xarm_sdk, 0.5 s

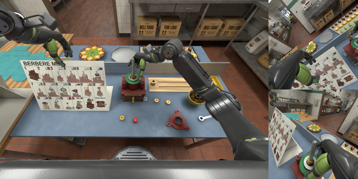R 505 3 210, -20 42 -88, 87 50 4, 73, tips 15 -13 123, 15 106 124, 6 44 74, -10 40 66, -21 39 60. L 443 275 342, 0 0 -100, -100 0 0, 42, tips 15 -18 125, 24 -75 126, 6 -75 125, -9 -40 66, -21 -39 60. Base. Head 0 54. Camera 96 2 618, 58 0 -81, 0 -100 0
right.set_servo_cartesian([504.5, 2.6, 210.2, 177.6, -27.8, 120.9])
right.set_gripper_position(642)
right.move_thumb(14.7, -12.7, 122.7)
right.move_index(15.1, 105.7, 123.7)
right.move_middle(6.2, 44.0, 74.3)
right.move_ring(-9.8, 40.1, 65.8)
right.move_little(-21.0, 39.4, 59.7)
left.set_servo_cartesian([442.6, 275.4, 342.0, 180.0, -0.3, -89.9])
left.set_gripper_position(376)
left.move_thumb(14.9, -17.8, 124.8)
left.move_index(24.2, -75.2, 125.7)
left.move_middle(6.1, -75.5, 125.2)
left.move_ring(-9.4, -40.0, 65.6)
left.move_little(-21.4, -38.7, 59.7)
base.move(0.0, 0.0, 0.0)
head.move(0.1, 54.4)

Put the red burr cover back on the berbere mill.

right.set_servo_cartesian([506.3, -61.3, 221.3, 177.8, -28.8, 111.5])
right.set_gripper_position(389)
right.move_thumb(14.8, 8.3, 116.5)
right.move_index(15.1, 85.7, 118.6)
right.move_middle(6.2, 44.0, 74.4)
right.move_ring(-9.9, 40.1, 65.7)
right.move_little(-20.7, 39.4, 59.7)
left.set_servo_cartesian([442.4, 275.3, 342.1, 180.0, -0.2, -89.9])
left.move_thumb(14.6, -18.4, 124.5)
left.move_index(24.2, -75.0, 125.7)
left.move_middle(6.0, -75.6, 125.3)
left.move_ring(-9.5, -40.4, 65.7)
left.move_little(-21.2, -38.6, 59.7)
